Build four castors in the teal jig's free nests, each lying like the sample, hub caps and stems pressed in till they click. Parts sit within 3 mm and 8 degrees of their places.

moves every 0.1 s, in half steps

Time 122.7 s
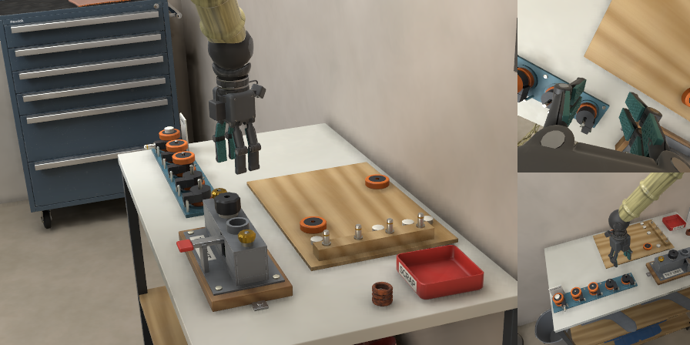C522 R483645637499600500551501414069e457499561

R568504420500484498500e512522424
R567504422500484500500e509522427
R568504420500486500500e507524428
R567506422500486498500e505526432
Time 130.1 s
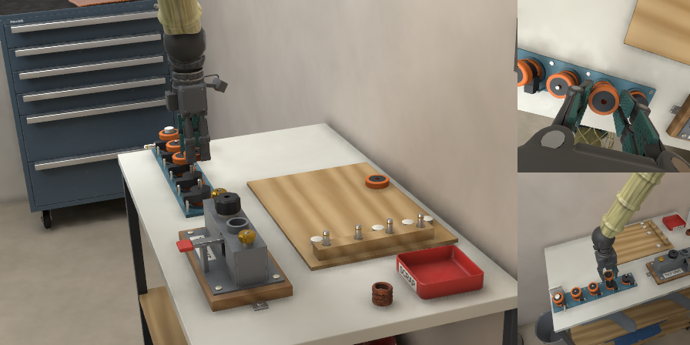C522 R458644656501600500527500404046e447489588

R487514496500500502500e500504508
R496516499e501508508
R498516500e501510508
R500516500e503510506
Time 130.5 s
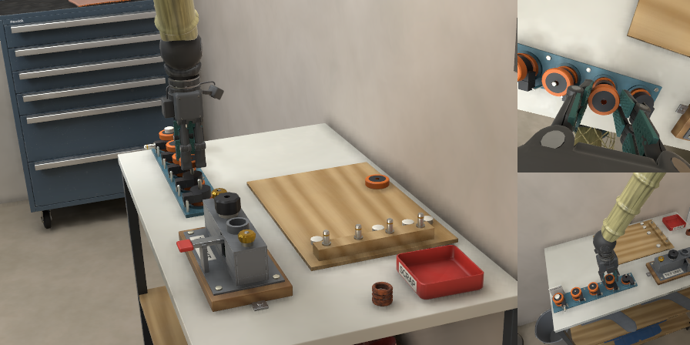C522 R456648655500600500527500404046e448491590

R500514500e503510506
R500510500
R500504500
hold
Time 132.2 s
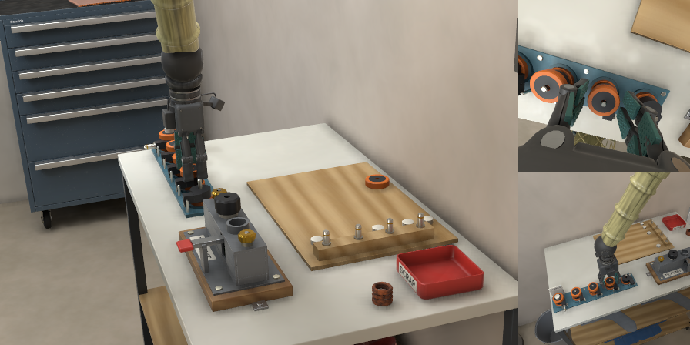C522 R456654655500600500527500404060e448495592

hold
hold
R502482500
R506466499500500500509
R518468499e503486473
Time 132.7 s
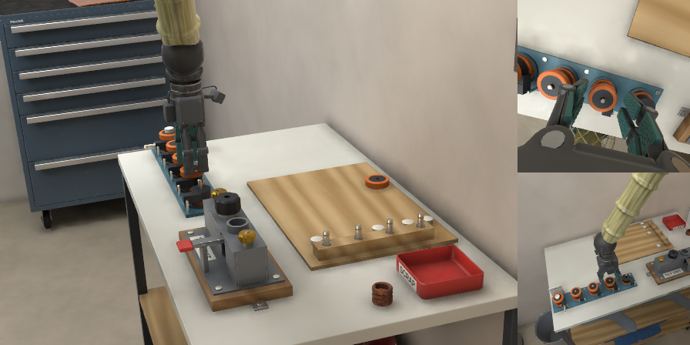C522 R457649655500600500527500404068e448492591

R534480496e512504467
R558492493e521518461
R576500492500500500500e525530461
R592502491e528538456
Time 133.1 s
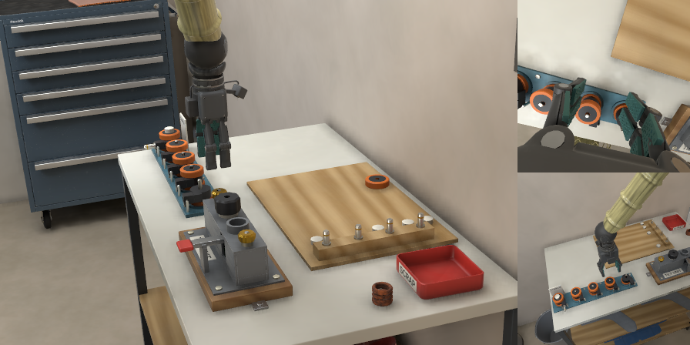C522 R471647654499600500527500404069e452495583

R600500489e528544456
R606500488e525544461
R608502488e522546467
R608500488e520546474
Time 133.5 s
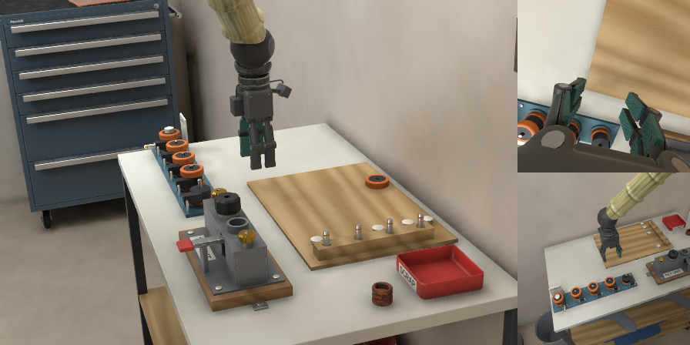C522 R494647651499600500527500404069e458505574

R604500489e519548480
R606500488e517552485
R604502491e515554491
R606502490e512556500
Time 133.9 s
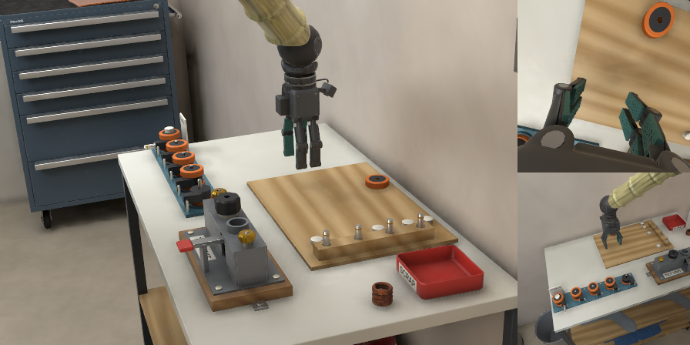C522 R517647648499600500527500404069e461517570

R608500488e509556506
R604500489e507558513
R602500489e505566517
R588500494
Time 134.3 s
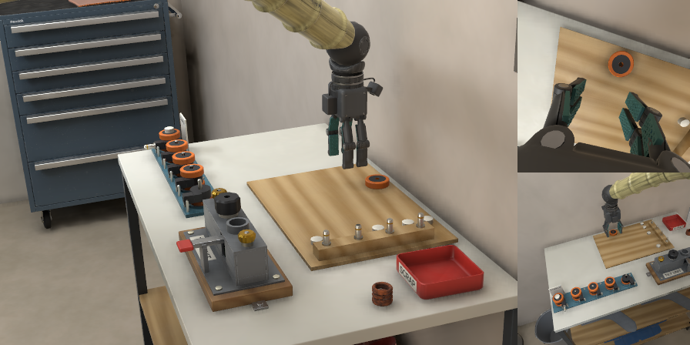C522 R540647645499600500527501404069e463531572

R570504495
R547512499499500496500
R524518499
R511516502
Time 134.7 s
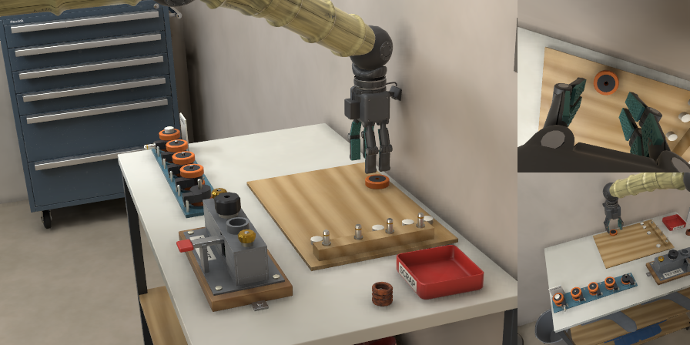C522 R549650644499600500527500404069e463542577

R503508504
R498504502
hold
hold
hold
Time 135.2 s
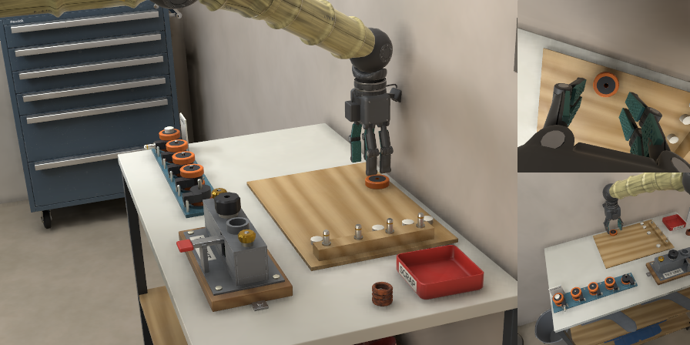C522 R549651644500600500527500404069e463542578

hold
R500518500
R500534500
R498540500
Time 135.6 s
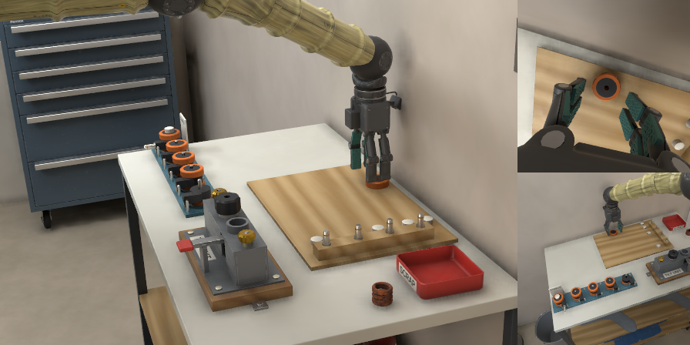C522 R549656644500600500527500404069e463546579

R500532500
R498524500
R498514500
hold
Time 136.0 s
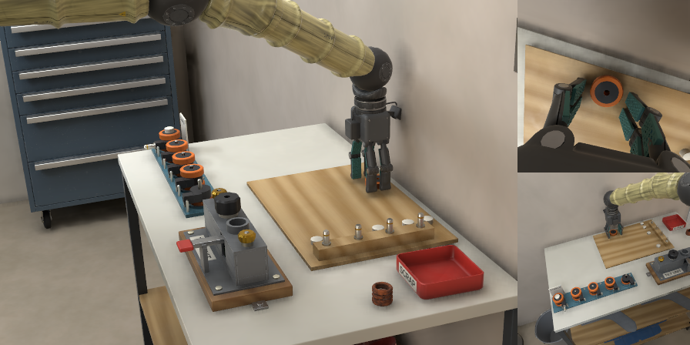C522 R549661644500600500527500404069e462550580

hold
R500500500500500500460
R500500500500500500460
R500500500500500500460
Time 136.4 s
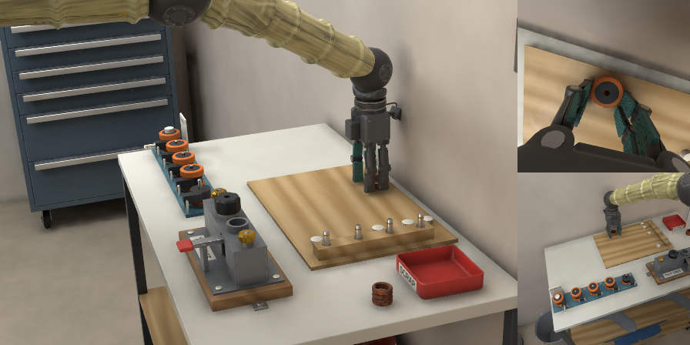C522 R549661644500600500527500404049e462550581

R500498500500500500460
R498498500500500500490
R498500500500500500490
R500500500500500500490
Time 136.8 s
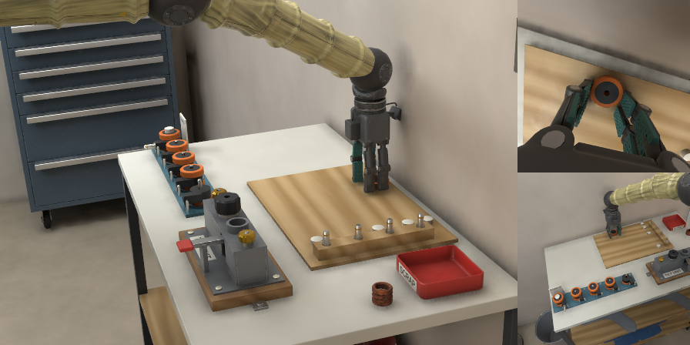C522 R549661644500600500527500404049e462550580

hold
hold
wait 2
R498480500
R494464501e506468480
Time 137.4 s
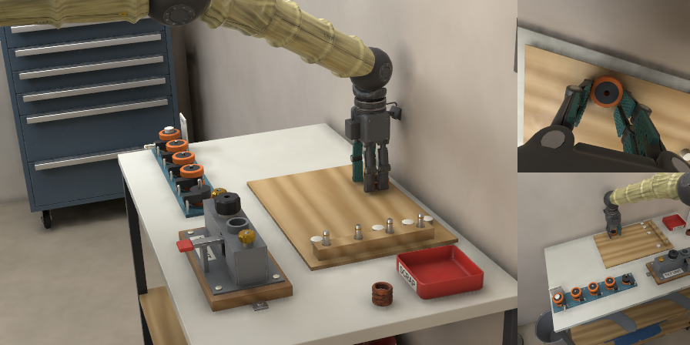C522 R549660644500600500527500404049e462549580

R482462499
R463474497
R444476494
R423480492
